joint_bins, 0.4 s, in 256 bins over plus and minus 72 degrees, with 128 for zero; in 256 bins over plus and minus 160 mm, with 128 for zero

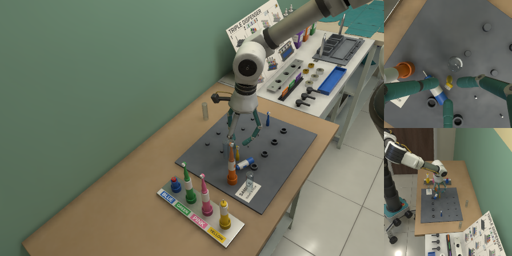R joints 56 119 -94 108 -80 47 -72, 212 -592 946, 11 2 -99, -56 -82 -8, 31, tips 0 -22 199, 19 11 199, -19 11 199. Torso joints 469. Base. Camera 283 50 1610, 8 -74 -67, -99 0 -11

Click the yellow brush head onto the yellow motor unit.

128 127 125 127 128 125 127 41 128 130 128 127 127 128 129 127 128 128 128 128 128
